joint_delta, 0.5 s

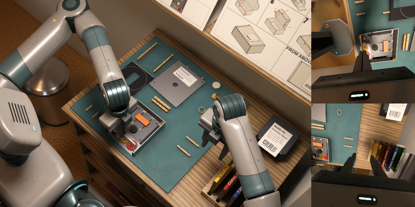R joints 104 60 -84 117 105 -103 59, 499 -331 186, 0 0 -100, 1 -100 0, 56. L joints 98 9 -88 127 -83 89 27, 375 -40 91, 1 0 -100, 100 0 1, 3. Torso joints 562. Base. Camera -27 -510 1331, 40 32 -86, 67 -74 3

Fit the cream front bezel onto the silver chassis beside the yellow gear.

L493494495512494495517497
